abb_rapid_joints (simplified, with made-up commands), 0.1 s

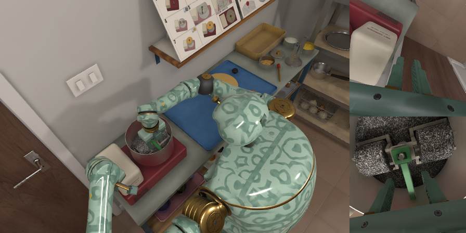R joints 106 -5 -83 79 -129 121 49, 458 93 195, 1 0 -100, -10 -99 0, 50. L joints 152 80 -111 127 149 -127 100, 389 365 287, 20 3 -98, -16 99 0, 16. Torso joints 258. Base. Camera -19 408 1078, 45 -42 -79, -76 -65 -8
T_ROB_R: MoveAbsJ [105.5,-4.6,-82.7,79.0,-128.8,120.6,48.6], v10, fine, tool0;
T_ROB_R: g_MoveTo 49.7;
T_ROB_L: MoveAbsJ [151.7,80.1,-111.2,126.6,149.3,-126.6,100.1], v10, fine, tool0;
T_ROB_L: g_MoveTo 15.9;
Set_torso [257.9];
Set_base [0.0,0.0,0.0];

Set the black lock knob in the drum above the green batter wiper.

T_ROB_R: MoveAbsJ [110.9,-2.3,-81.1,80.5,-125.4,124.0,45.1], v300, fine, tool0;
T_ROB_L: MoveAbsJ [151.7,80.0,-111.2,126.6,149.3,-126.6,100.2], v10, fine, tool0;
Set_base [0.0,-0.1,0.0];
